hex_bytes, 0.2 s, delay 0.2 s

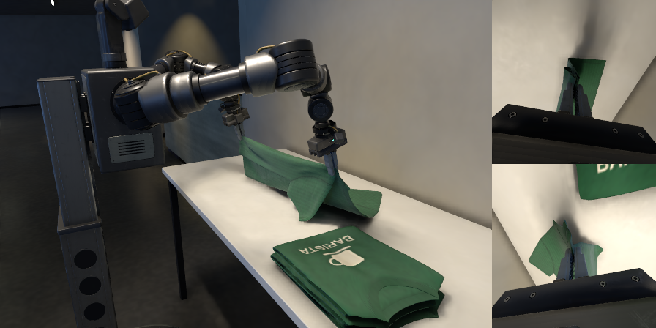R 256 350 1109, 23 97 13, -86 26 -45, 4. L -34 350 1662, 23 97 12, 85 -26 45, 5. Base. Camera 555, -1 28 96, 100 4 0

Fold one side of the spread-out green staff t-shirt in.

7F176A7658497F6817F7F8138E177A7C47FC80DF8C800800800
